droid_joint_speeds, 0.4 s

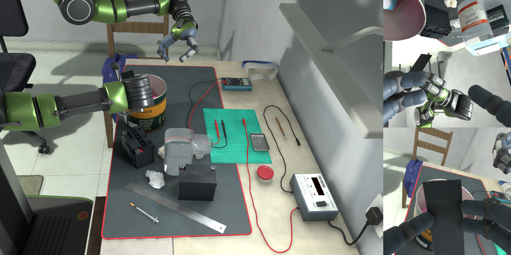R joints -26 5 84 56 -100 -11, 407 159 244, 8 92 -39, 92 8 38, 30, tips 0 -24 129, 12 23 130, -12 23 130. L joints 27 19 72 73 -96 145, 531 238 289, -28 -77 -57, 86 -47 21, 46, tips 0 32 129, 12 -31 131, -12 -31 130. Torso joints 789. Base. Camera 555 -709 862, 5 74 -67, 100 0 7

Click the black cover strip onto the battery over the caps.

[-0.19, 0.04, 0.04, -0.61, -0.10, 0.25, 0.88, 0.000, 0.000, 0.000, 0.000, 0.000, 0.000, 0.000, 0.000, 0.000, 0.00, 0.00, 0.00, 0.00, 0.00, 0.00, 0.64, 0.000, 0.000, 0.000, 0.000, 0.000, 0.000, 0.000, 0.000, 0.000, 0.000, 0.000, 0.000, 0.000]
